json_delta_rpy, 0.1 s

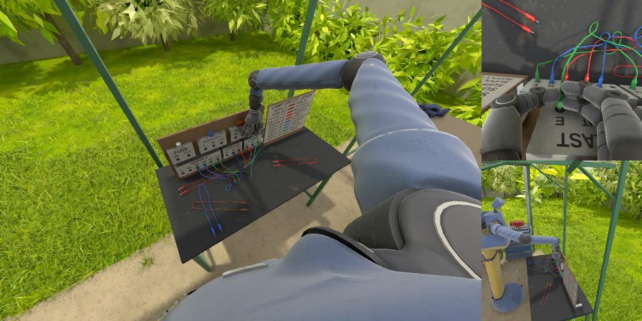R 858 -436 220, 3 1 -100, -14 99 0, 1, tips 0 -14 160, 15 8 161, -15 11 161. Base. Head -23 49. Camera 130 -40 915, 60 -26 -76, -40 -92 0

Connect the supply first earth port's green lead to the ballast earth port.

{"arm": {"position": {"x": 3.0, "y": 1.1, "z": 0.5}, "grip": 0.00}}
